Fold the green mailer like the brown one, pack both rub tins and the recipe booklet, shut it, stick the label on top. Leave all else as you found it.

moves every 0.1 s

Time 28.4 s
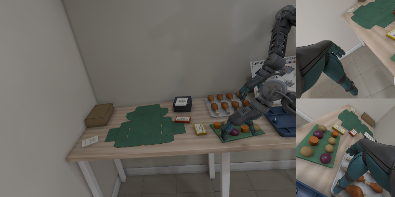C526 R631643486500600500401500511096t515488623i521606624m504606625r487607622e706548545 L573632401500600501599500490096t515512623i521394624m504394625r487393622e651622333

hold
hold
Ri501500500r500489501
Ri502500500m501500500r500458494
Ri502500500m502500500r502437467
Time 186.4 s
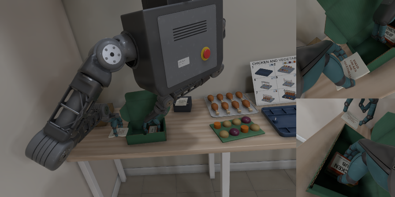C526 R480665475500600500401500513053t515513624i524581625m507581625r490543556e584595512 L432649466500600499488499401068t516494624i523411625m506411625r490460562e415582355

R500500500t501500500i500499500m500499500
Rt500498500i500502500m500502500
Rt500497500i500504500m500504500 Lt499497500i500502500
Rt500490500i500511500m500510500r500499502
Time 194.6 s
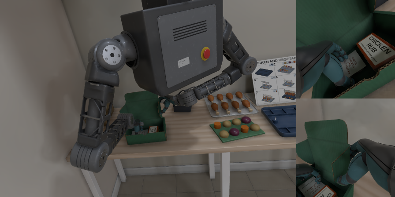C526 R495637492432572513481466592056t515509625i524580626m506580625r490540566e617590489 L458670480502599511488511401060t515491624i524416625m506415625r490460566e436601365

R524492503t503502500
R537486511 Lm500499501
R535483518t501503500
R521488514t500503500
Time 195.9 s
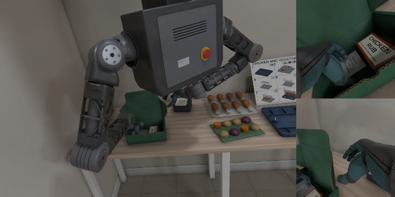C526 R508631497432572513481466592052t515513625i524580626m506580625r490540566e627576495 L458670480502599510488511401060t515491624i524416625m506415625r490460566e436601365

hold
Lt497497500i500503500m500502500
Lt499494500i499503500r500500499
Lt501483499i499508500m500508499r500500497
Lt502470495i499513499m500515498
Lt502467493i499515498m500516497r500500497
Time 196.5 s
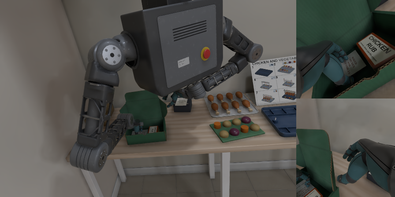C526 R508631497432572513481466592052t515513625i524580626m506580625r490540566e627576495 L458670480502599511487511401046t516482624i524419625m506422624r490460564e436601365

Lt499504500i500501500m500498501r500500499
Lt500509501m500491502r500500503
Lt501513501i500498501
Lt501513501m500494502
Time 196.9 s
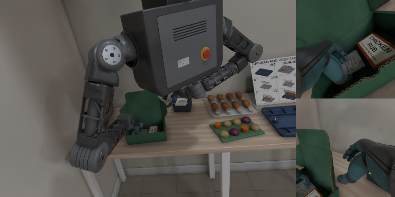C526 R508631497432572513481466592052t515513625i524580626m506580625r490540566e627576495 L458670480502599513487513402043t515480623i524422625m506422624r490460565e436601365

Lt501513501i500497501m500496501
Lt501513501m500496501
Lt501513501
Lt501513501i500498500
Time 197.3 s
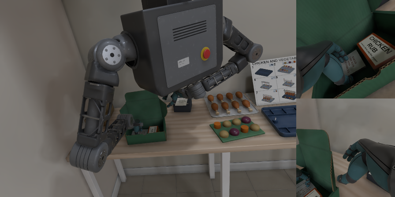C526 R508631497432572513481466592052t515513625i524580626m506580625r490540566e627576495 L458670481502599512487512402050t515485624i524420626m506418625r490460566e436601365

hold
Lt501511501m500500501
L502504496495500500500
L503494497491500501500t502508500i500501500
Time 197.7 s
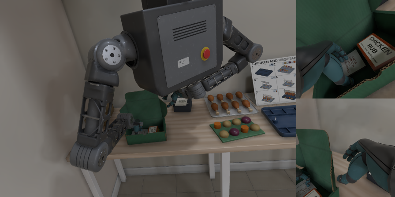C526 R508631497432572513481466592052t515513625i524580626m506580625r490540566e627576495 L458670480501600509487509401061t515493625i524418626m506416625r490460566e435601366

L503480498491500501500t501500500m500503501
L501465499495500501500t500493500m500503500
L499457499498500500500t499492500m500502499
L499456498t499494499
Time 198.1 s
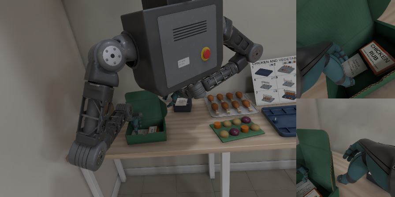C526 R508631496432572513481466592052t515513625i524580626m506580625r490540566e627576495 L458658479500600500487500401056t515490625i524419626m506419626r490460566e433601367

L500468498
L500485499
hold
R500500500
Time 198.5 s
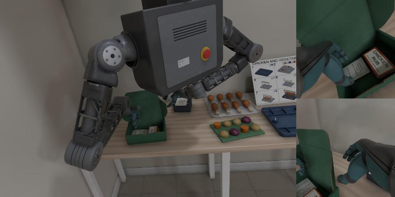C526 R508631496432572513481466592052t515513625i524580626m506580625r490540566e627576495 L458650478500600500487500401052t515487624i524419626m506420625r490460566e431600367

hold
hold
L482501492
L464501483
L453500477
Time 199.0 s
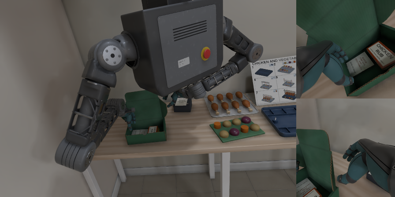C526 R508631496432572513481466592052t515513625i524580626m506580625r490540566e627576495 L449650474500600500487500401053t515487624i524419626m506420625r490460566e426596363

L455500479500501500500
L460497486501504496500
L464493493502508492500
L471489503503511489500
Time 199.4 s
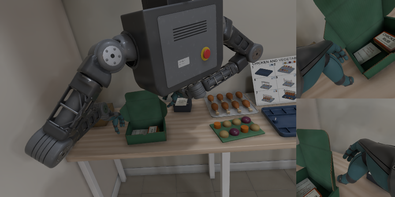C526 R508631496432572513481466592052t515513625i524580626m506580625r490540566e627576495 L432648470507600502480503402053t515487624i524419626m506420625r490460566e412582358

L480489509504511487500
L488488513504511487500
L491488514504512487500
L491487516505512486500
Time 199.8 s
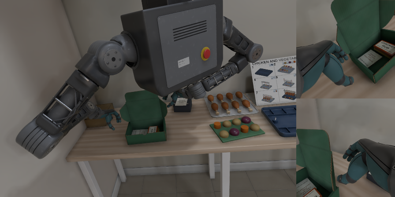C526 R508631496432572513481466592052t515513625i524580626m506580625r490540566e627576495 L427643475525597505466513407053t515487624i524419626m506420625r490460566e404577364

L491488517505511486500
L492487519504510485500
L494487522503509485500
L497487528502505484500
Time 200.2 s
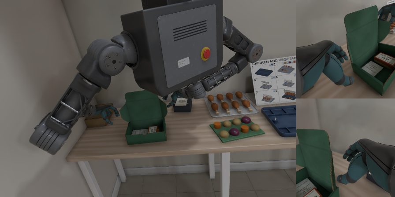C526 R508631496432572513481466592052t515513625i524580626m506580625r490540566e627576495 L425637484545589505458526413053t515487624i524419626m506420625r490460566e405583374

L499489532500501483500
L501490535499498482500
L505491535498497483500
L518493530498497488500
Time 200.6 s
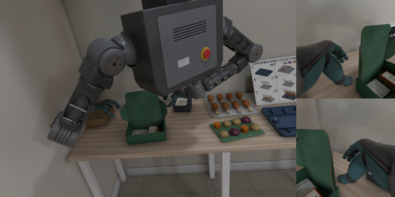C526 R508631497432572513481466592052t515513625i524580626m506580625r490540566e627576495 L428632498565575504467534412053t515487624i524419626m506420625r490460566e408590389

L529495522498498492500
L524497512
L510499504500499499500
hold
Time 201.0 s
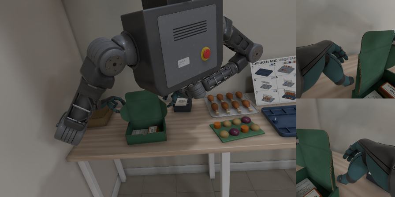C526 R508631497432572513481466592052t515513625i524580626m506580625r490540566e627576495 L436631502569572504470534411053t515487624i524419626m506420625r490460566e411593393

hold
R492499497e494508500 L506499494
R484498493 L512498489
R480498490 L516498486
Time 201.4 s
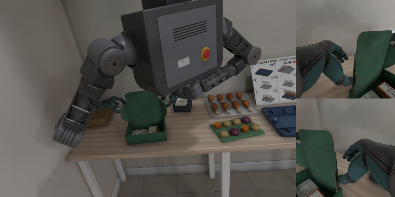C526 R504631495432572513481466592052t515513624i524580626m506580625r490540566e625579494 L438631499569572505470534411053t514487624i524419626m506420625r490460566e411593390

R481499491 L517498489
R480498494 L520498493
R480498496 L519498496t502499501
R486498499t502501500 L513498498
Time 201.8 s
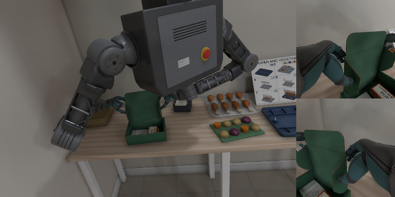C526 R496630493432572513481466592053t513512624i524580626m506580625r490540566e620587491 L446630496569573505470534411053t513488624i524419626m506420625r490460566e412593386

Rt503501500 Lt503498501
Lt504498500
R500500500t504502500 Lt504497500
R500500499500499500500 L501500499t504498500
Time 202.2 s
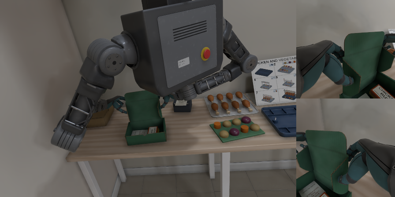C526 R496630493432572513481466592053t514512624i524580626m506580625r490540566e619588491 L446630496569572504470534411053t514487625i524419626m506420625r490460566e412593385

R498501495502493501500t504502500 L502501495502506499500t504498500
R496502491504487501500 L503502490504512498500t504498500
R495503490505484501500t504502500 L504503488506516498500t504498500
R495503488505484501500 L504503486506516499500
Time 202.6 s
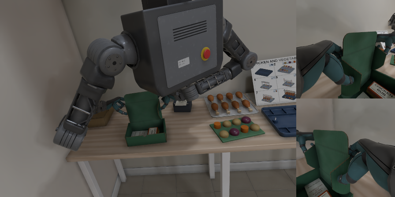C526 R494630489430571504465460585052t515513624i524580626m506580625r490540566e620585494 L447630492570571497456540419052t516486625i524419626m506420625r490460566e413594387

R496505485507485501500 L504506483508514499500
R496508482509487501500e497500504 L503509481509511499500e502501497
R497511479511490500500 L502512479511509499500e503501492
R497513480512493499500t501501500 L502513480511507500500t501499500
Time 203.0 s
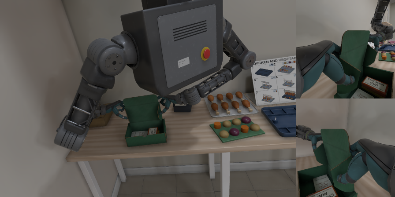C526 R493634482429571502452449572052t517514624i524581626m506580625r490540566e620585495 L448634484570571496445551434052t517486625i524419626m506420625r490460566e414594387

R498515480512496498500 L501515480512504502500t500499500i500501500
R499517480512498496500 L501516481512502503500
R499518481513500495500t499501501 L500517482513500504500t499499500i500502500
R500519483513502495500 L499519484513498505500
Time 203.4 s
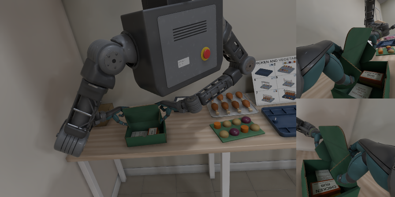C526 R492641475433573514447441561053t516513625i524582626m506580625r490540566e617590490 L448641477567574508442559445052t517486625i524419626m506420625r490460566e417595380

R502521484513505495500t499501500i500497499 L498520485513495505500t499500500i500502500
R502520487513506495500 L497519487513494504500
R502513491508504496500 L498512492508496502500t499500499i500503499
L499505497503498501500
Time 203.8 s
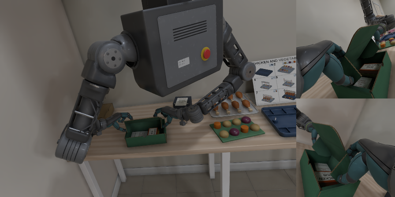C526 R493647470439574528447436555052t515513624i524582625m506580625r490540566e613596482 L447647473563574522442564450052t515487624i524420625m506420625r490460566e421596373

Ri499497500
R500500501500500500500 Lt500498500i500501500
hold
Ri500496501
L500496499t501506501i500493501m500493500
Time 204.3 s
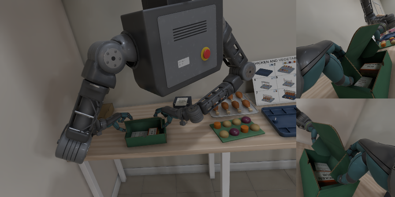C526 R493647471439574528447436555052t515513624i523581625m506580625r490540566e613596482 L446647474563575523442564449052t514487624i524420625m506420625r490460566e421596372

L495481492500500501500t501520500i500479500m500481500
L492463487501500504500t502526498i500476499m500476500
L498451489501499507500t502523496i500485499e482474473
R499501499 L509447497501498508500t500509498i500494499e482473476
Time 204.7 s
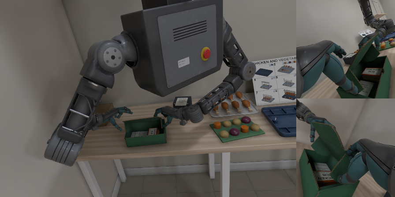C526 R493647471439574528447436555052t515513624i524580626m506580625r490540566e613596482 L445634470558578524439561450096t516513623i524396625m506396626r490460566e417590365

Ri500497499 L520450500500496509500t499500500
L527459499500493510500
L537476497499488510500
L543490496499485509500t500499501
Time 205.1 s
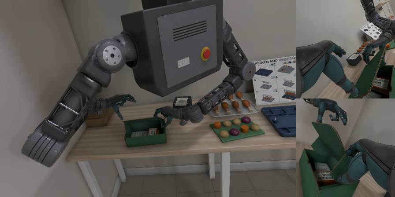C526 R493647471439574528447436555052t515513624i524580625m506580625r490540566e613596482 L454618470544585528436552443096t515513622i524394624m506394625r490460566e411579356

L541497495499485508500
L535499496500487506500e498490491
L528499497500489505500e507501493
L517499499
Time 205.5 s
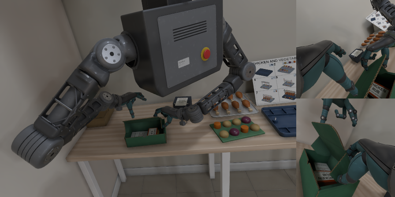C526 R493647471439574528447436555052t515513624i524581625m506580625r490540566e613596482 L469618468530589534443545431096t515513623i524395624m506394625r490460566e412576351

L506499500
Ri500496500
hold
hold
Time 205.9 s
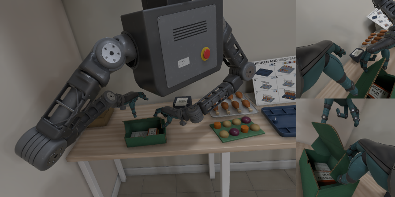C526 R493647471439574528447436555052t515513624i524580625m506580625r490540566e613596482 L471618468528589535444545430096t515513623i524395624m506394625r490460566e413577351

hold
Li499500500r500501501
Li498500500r500502515
Li498500500m499499500r498489540
Li498500500m498499500r497450552
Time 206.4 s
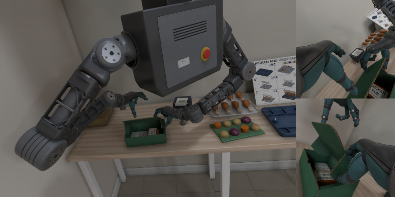C526 R493647471439574528447436555052t515513624i524580625m506580625r490540566e613596482 L470618468528589535444545430096t515512623i522394624m506394625r489457597e413577351

Lm498500500r496435537
Lr500448512
Lr501480499
Rt500502499 Lr501492498
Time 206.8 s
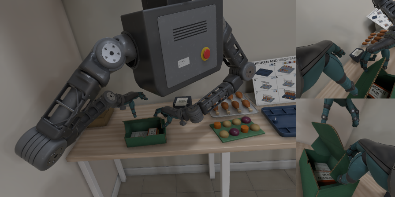C526 R493647471439574528447436555052t515513624i524580625m506580625r490540566e613596482 L470618468528589535444545430096t515512623i521394624m504394625r488397622e413577351

Lt500495501i500505501m500505500r500503499
hold
Lt500495501i500505501m500505500
Rt501502501 Lt500495501m500501500
R501497502 L500502499500499501500t500491502i500505501m500501500
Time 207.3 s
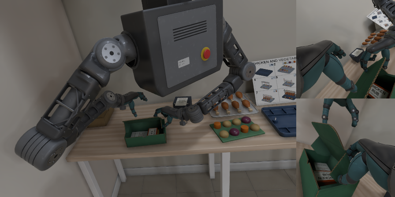C526 R493647471439574528447436555052t515513624i524580625m506580625r490540566e613596482 L470618468528589535444545430091t515506624i521401626m504399625r488400621e413577351

R506484513 L500510493499496501500t500499500i500500499m500501500
R510473524500500499500 L500518488498492502500i500499500
R504474530499500495500i500499500 L500524487497490502500t500505499m500501500
R493484529497500491500t500499500i500502500e501491519 L499526488497490502500t500505499i500499500
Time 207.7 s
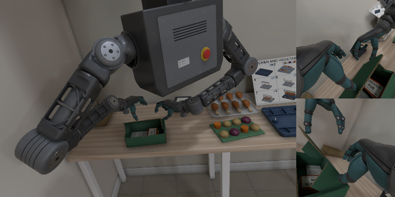C526 R496639479441576527445438556048t515515625i524577625m506580625r490540566e618590487 L470624464523591535450542424088t514504625i521401626m504400625r488400621e418576345

R482496526495499487500i500503500e489501516 L497526488497490502500
R476504524495499485500e481509513 L497526489497489502500
R474508521494499484500t500499500e474514512 L497527491496489502500t501503499
R473510521494499484500e469514514 L497527493496489501500t501504499
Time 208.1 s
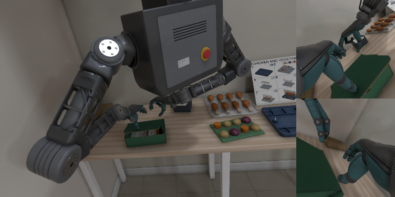C526 R488640488457588520434454559051t515514625i524580625m506580625r490540566e611593493 L469635459516593534461537416090t514505624i521401625m504400625r488400621e430579338

R473510522494499483500e465512516 L497528495497489501500
R473510522494499483500e462511517 L497528496497489501500
R474510521494499483500e460509518 L497528496496489502500
R475512521494499484500 L497525497496490502500
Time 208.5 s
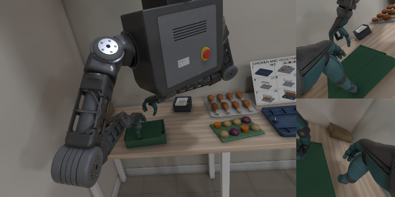C526 R478644498479597512425476561051t515514625i524580625m506580625r490540566e596598500 L467646458509595531474533409091t515507624i521400625m504400625r488400621e446584335

R478520516495499487500 L499516498498493501500t501501500
R484529511496499490500
R492535504
R498534501 Lt501500500
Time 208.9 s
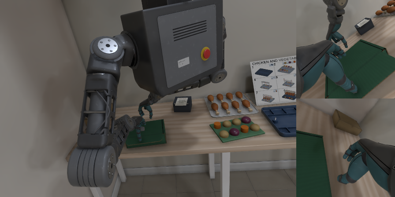C526 R472655503493600506421491561051t515514625i524580625m506580625r490540566e585600502 L467650457506595530479531407092t515507624i521400625m504400625r488400621e453585335

R501523498
R500508499500500500500 Lt500499501
hold
Lt500498501
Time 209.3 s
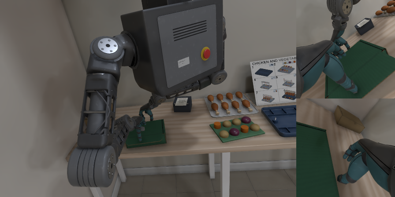C526 R472660502493600506421491561051t515514625i524580625m506580625r490540566e584601501 L467650457506595530479531407092t516507625i521400625m504400625r488400621e453585335

hold
hold
R500501498 L499503499501499500500t499499500
R498501495500499500500 L499508498502496500500t499499499
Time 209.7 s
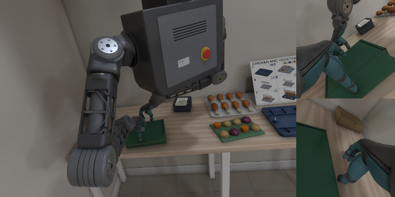C526 R472661502493600506421491561051t515514625i524580625m506580625r490540566e584601501 L467651457506595531480531407090t516506625i521400625m504400625r488400621e453585335

R496501491500498500500 L500513497502494499500
R496500491500497500500 L500515498503494499500
R497500494 L500515501506496499500
L501514504511498499500t501496501
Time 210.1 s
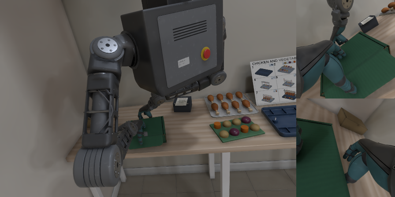C526 R470661499493600505420491559051t514514625i524580625m506580625r490540566e583602500 L467655457505593536487537408093t513508623i521400625m504400625r488400621e457585334

L500510505511500499500
R500500499 Lt503495501
L500500500500500500500t503495501
Rt502499500 L501491495495500500500
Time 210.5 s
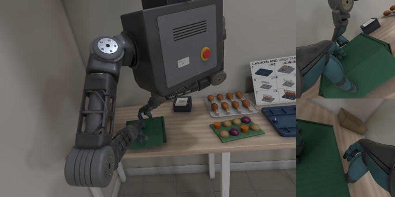C526 R470661499493600505419491559051t514514624i524580625m506580625r490540566e583602500 L466656457505591541487541410091t514506623i521400625m504400625r488400621e452584334

L501484491492499501500t502496502
Rt502498500 L501479489492499501500t502496502
Rt502498500 L500478488493499501500
L499478487493499501500t501500500
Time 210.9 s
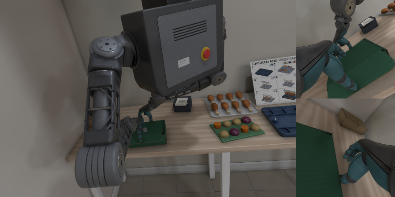C526 R470661499493600505420491559052t515513624i524580625m506580625r490540566e583602500 L466648452504595531487531406086t516502625i521400625m504400625r488400621e461581330

L500483490495499501500t500502500
L500492495497499500500t499503499e512495496
hold
L500500500t499501499
